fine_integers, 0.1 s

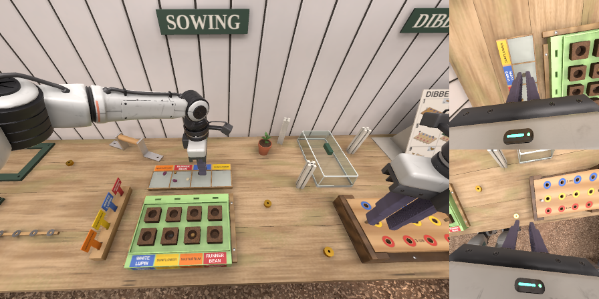R 299 -330 195, 0 0 -100, -28 -96 0, 27. L 531 76 65, 1 0 -100, -100 -2 -1, 11. Base. Head 0 46. Camera 151 -1 560, 69 0 -72, 0 -100 0
29947,-33034,19502,31095,-4371,-22,2722,53069,7573,6504,-22420,21922,-51,1081,0,0,0,-12,8026

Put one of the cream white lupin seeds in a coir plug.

29919,-33009,19506,31085,-4373,20,2722,48739,10443,7905,-22468,21954,14,838,-2,-2,-4,-13,8021
